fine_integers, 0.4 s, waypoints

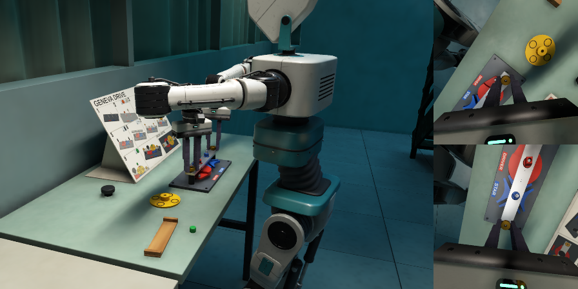R 363 -23 73, 0 1 -100, 91 41 0, 25. L 306 212 73, 0 0 -100, 48 88 0, 25. Base. Camera -357 1173 541, 48 -82 -31, -86 -52 3
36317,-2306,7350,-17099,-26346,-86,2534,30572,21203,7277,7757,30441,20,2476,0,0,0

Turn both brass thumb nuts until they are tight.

36318,-2317,7352,-17101,-26346,-72,3734,30567,21204,7283,7732,30452,28,0,-2,3,1
